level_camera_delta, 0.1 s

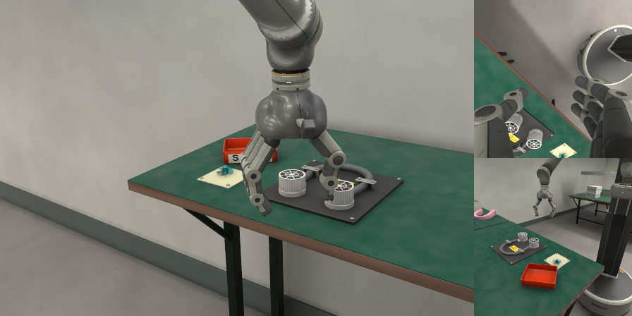R 73 374 813, -1 100 0, -99 -1 -13, 86, tips 0 -60 176, 30 49 178, 0 49 178, -30 49 178. Camera 508, -2 36 93, 100 5 0

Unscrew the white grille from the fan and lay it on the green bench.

R527504546500490499496t500499500i500498500m500498500r500498500
